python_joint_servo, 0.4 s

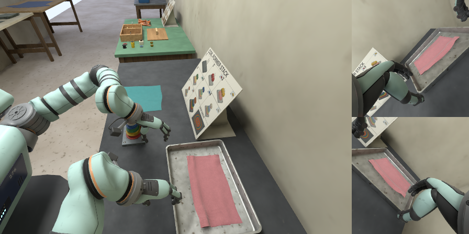R joints 114 60 -60 108 105 -113 108, 600 -103 952, 5 0 -100, 100 1 5, 53, tips 13 7 104, 18 72 105, 4 72 105. L joints 116 61 -63 108 106 -110 108, 599 103 953, 5 0 -100, -100 -1 -5, 53, tips 13 -6 104, 18 -72 105, 3 -72 105. Torso joints 76. Base. Camera 613 -283 1403, 11 73 -67, 99 -14 0
right.servo_j([1.988, 1.046, -1.048, 1.888, 1.836, -1.969, 1.885])
right.gripper.move(0.053)
right.move_thumb(0.013, 0.007, 0.104)
right.move_index(0.018, 0.072, 0.105)
right.move_middle(0.004, 0.072, 0.105)
left.servo_j([2.031, 1.072, -1.106, 1.893, 1.845, -1.925, 1.888])
left.gripper.move(0.053)
left.move_thumb(0.013, -0.006, 0.104)
left.move_index(0.018, -0.072, 0.105)
left.move_middle(0.003, -0.072, 0.105)
torso.move(0.076)
base.move(0.000, 0.000, 0.000)

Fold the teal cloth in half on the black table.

right.servo_j([1.989, 1.044, -1.048, 1.887, 1.839, -1.970, 1.887])
left.servo_j([2.029, 1.075, -1.105, 1.895, 1.844, -1.923, 1.886])
left.move_middle(0.003, -0.072, 0.106)
base.move(-0.011, 0.068, -0.009)
